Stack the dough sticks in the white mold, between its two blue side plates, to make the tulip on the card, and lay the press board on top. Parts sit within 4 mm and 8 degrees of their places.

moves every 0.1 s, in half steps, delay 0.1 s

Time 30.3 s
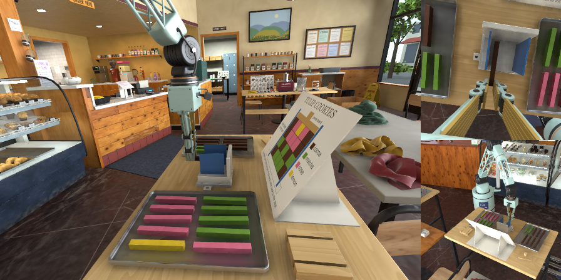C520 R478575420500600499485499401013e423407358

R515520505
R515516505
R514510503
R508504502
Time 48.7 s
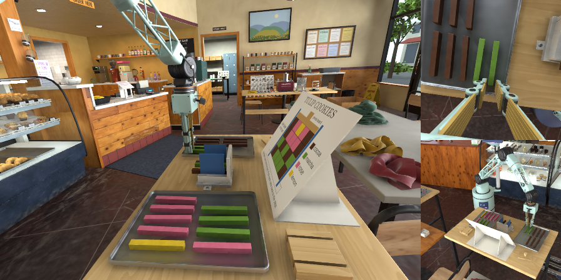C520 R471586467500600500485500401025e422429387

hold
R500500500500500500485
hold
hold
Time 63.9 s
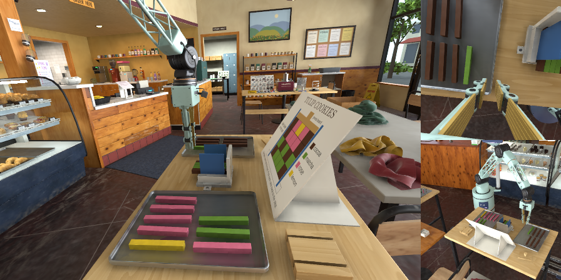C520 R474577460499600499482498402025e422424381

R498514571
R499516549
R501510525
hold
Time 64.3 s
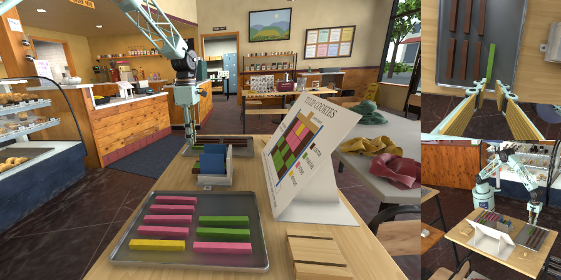C520 R473580476500600498482498402025e422433391

hold
hold
R500514500
R500528500
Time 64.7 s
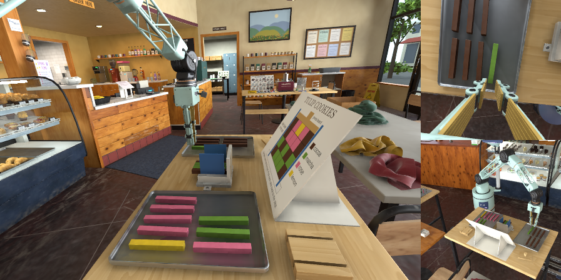C520 R473580477500600500482500402025e422433391

R501532502
R500524500
R500514500
hold
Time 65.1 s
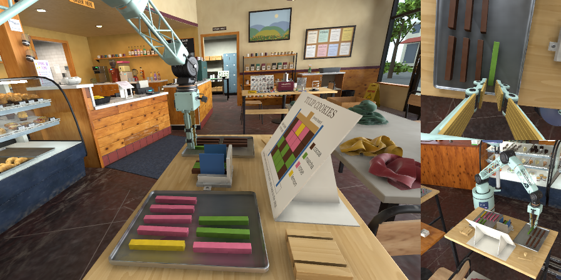C520 R473585477500600500482500402025e423436393

hold
R500500500500502500485
hold
hold
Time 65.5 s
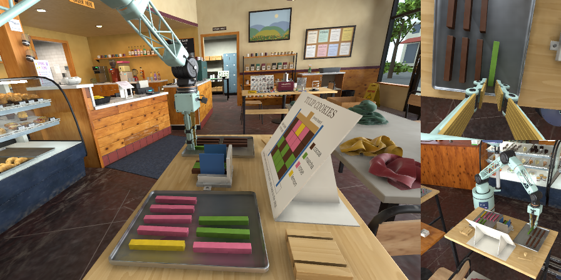C520 R473587477500600500481500402025e423436393

hold
hold
hold
R500498500
R500486500
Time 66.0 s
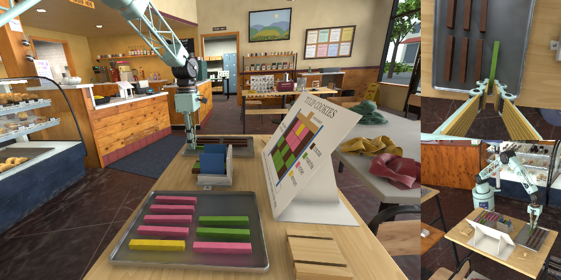C520 R473587477500600500481500402012e423436393

R500472500
R500462500
R500464500
R500478500
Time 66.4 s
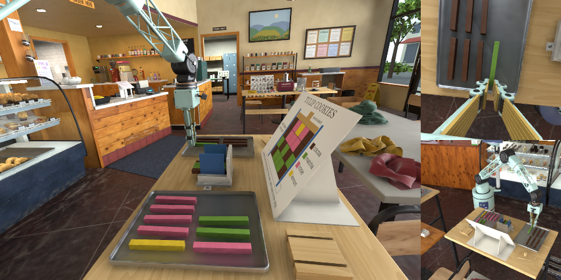C520 R473581477500600500481500402012e422434392

hold
R500500500
hold
R500496496
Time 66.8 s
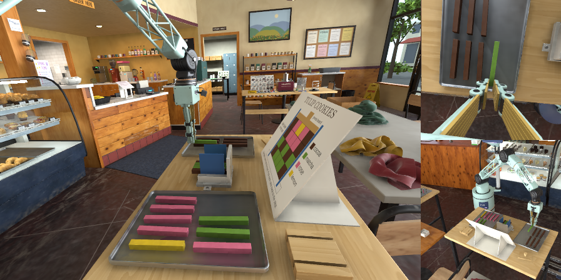C520 R473579477500600500481500402012e422432391

R503486470500498500500
R506470440
R508458416
R509456406
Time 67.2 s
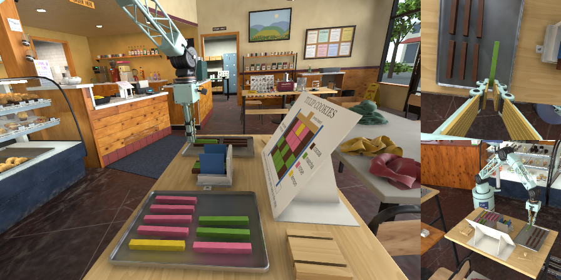C520 R474576471501600500482500402012e421427386

R509454402498498501500
R509452402
R509452402497498502500
R509454402
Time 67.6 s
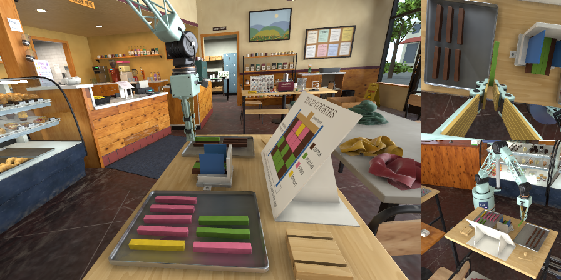C520 R476566450501600502483502401012e420413370

R508460400
R507470398494498501500
R502492406
R498518422
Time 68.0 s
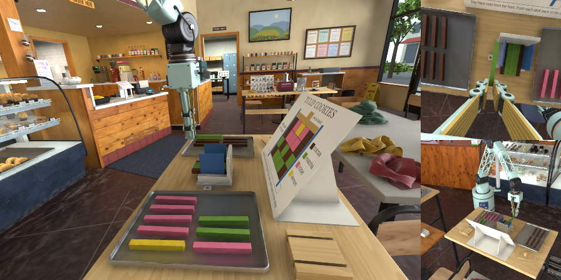C520 R478557429501600502484502401012e417402354

R499544459
R500562493
R503564512
R502548511
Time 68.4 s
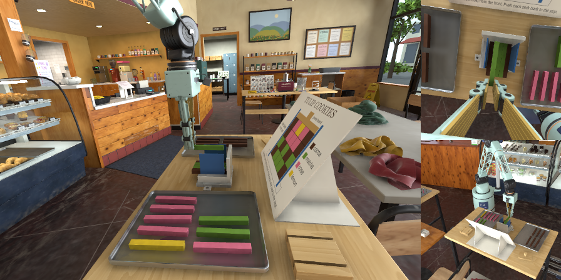C520 R478565419500600501485501401012e419402352

R507534508
R513528506
R516522504502500499500
R516516504
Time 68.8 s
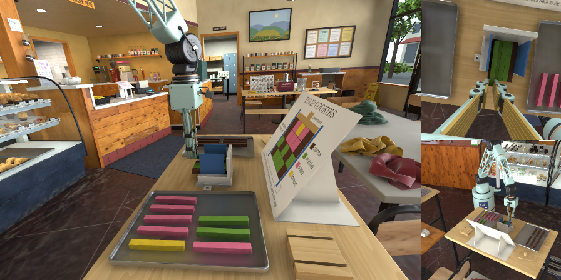C520 R480574421500600499485499401012e424408358

R511510503
R507506503
R503502501
hold
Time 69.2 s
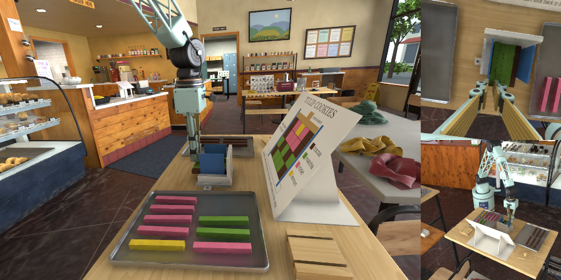C520 R482576422500600500485500401012e426409359

hold
hold
R500500500500500500509
hold
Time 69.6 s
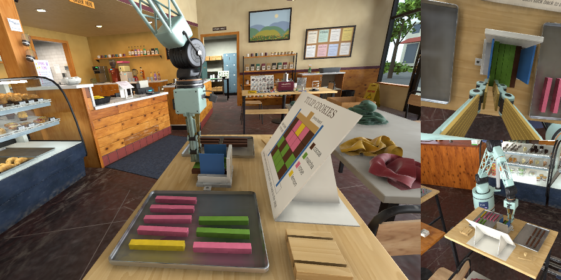C520 R482577422500600500485500401012e426409359

hold
hold
R489498502
R470496504
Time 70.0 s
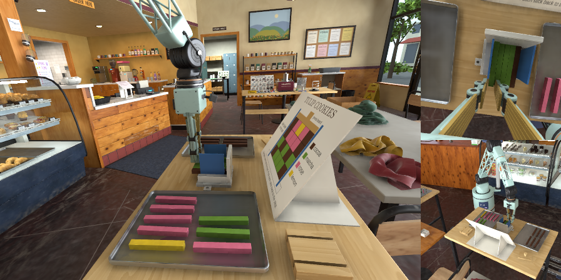C520 R482577422500600500485500401021e426409359

R461496489500500500504
R470498457
R478500427500498500500
R477500411
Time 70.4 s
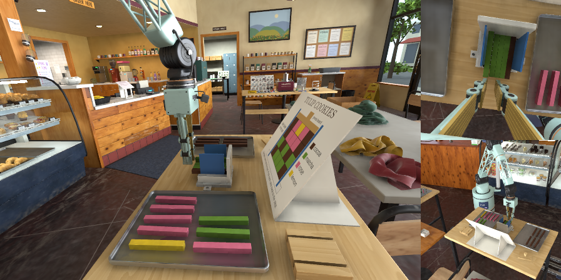C520 R476576418501600500485500401023e422406357

R475500403498498501500
R477500402498498501500
R484500403498496501500
R496500400497496502500
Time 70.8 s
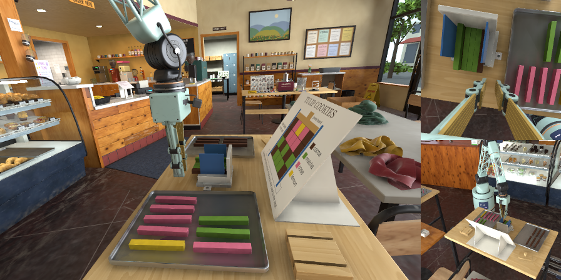C520 R471577395501600502487502401025e419399345

R514502403497496502500
R534502408497496502500
R551502414497496502500
R561502419496494500500
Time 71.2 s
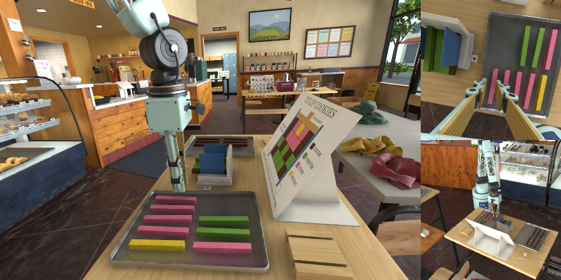C520 R475577375500600502490502401025e421395334

R559506423
R545512427495498499500
R531514435495498499500
R517514450
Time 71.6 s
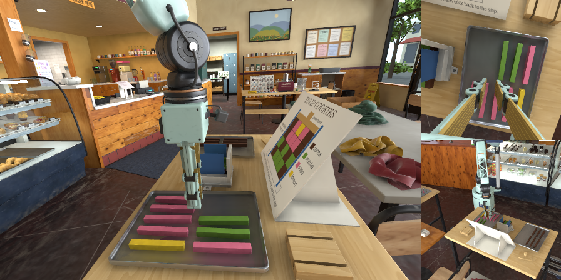C520 R485578360499600502493502400025e429396325

R507510468
hold
R502500499
hold
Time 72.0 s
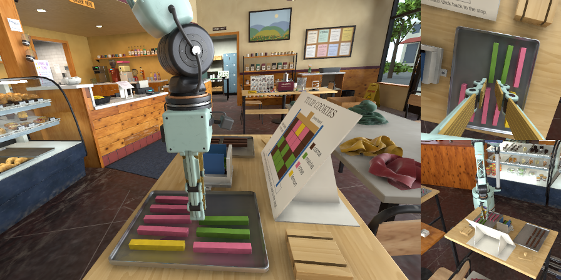C520 R488580353500600501493501400025e432396322

hold
hold
R500514500
R500528500
